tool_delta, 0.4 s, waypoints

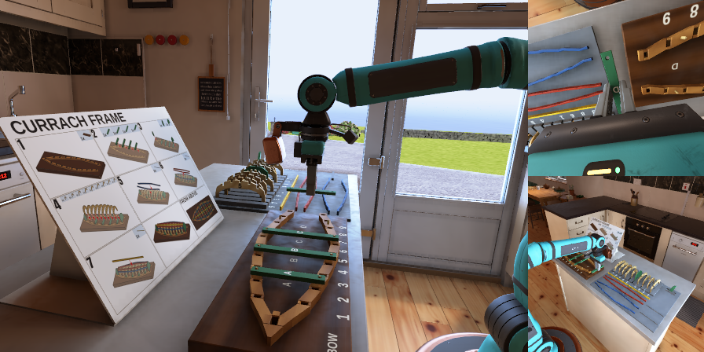R 122 226 829, 0 100 1, -21 1 -98, 14. Camera 309, 1 23 97, 100 -3 0

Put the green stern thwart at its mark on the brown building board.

R498601506499500500486
